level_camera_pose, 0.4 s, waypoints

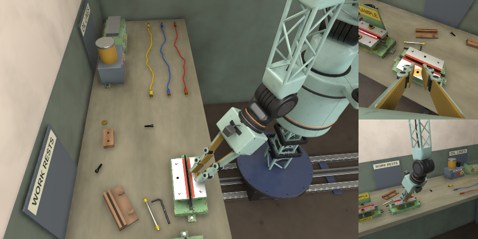R 71 750 400, -57 78 -25, -40 0 92, 24. Base. Camera 849, 0 77 64, 100 0 0
R518688350443578475460500592024 B500500500

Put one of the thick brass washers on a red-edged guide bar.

R518688350443578475460500592038
